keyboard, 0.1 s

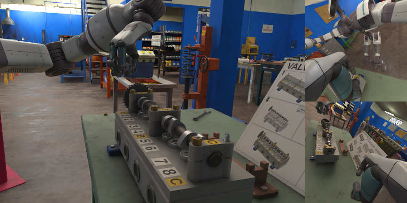R 218 76 133, -1 100 0, 43 0 90, 10, tips 24 37 133, 26 80 135, 9 54 92. L -82 100 744, 0 100 -1, 41 1 91, 11, tips 25 -36 133, 26 -81 136, 9 -54 93. Base. Camera 297, 1 23 97, 100 -4 0

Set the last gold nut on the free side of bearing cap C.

L> a8 f2 w21
